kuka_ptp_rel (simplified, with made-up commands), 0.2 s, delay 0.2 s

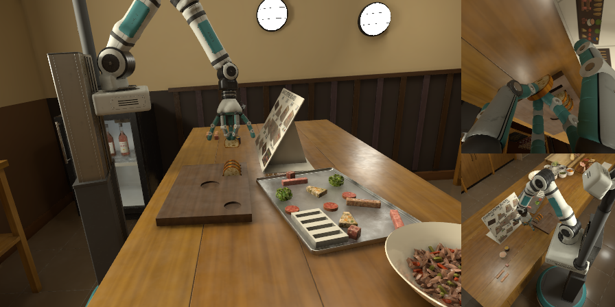R joints 17 32 122 -28 29 114, 458 -184 114, -7 -22 -97, -28 -93 23, 8, tips 0 -13 146, 89 -29 145, 7 10 146, -7 9 146, -90 -30 145. Torso joints 878. Base. Camera 163 -1274 402, 24 92 -30, 96 -27 -7

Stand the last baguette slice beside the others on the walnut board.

PTP_REL {A1 3.51, A2 1.54, A3 -0.97, A4 -3.85, A5 -0.80, A6 0.12}
GRIP(0.0)
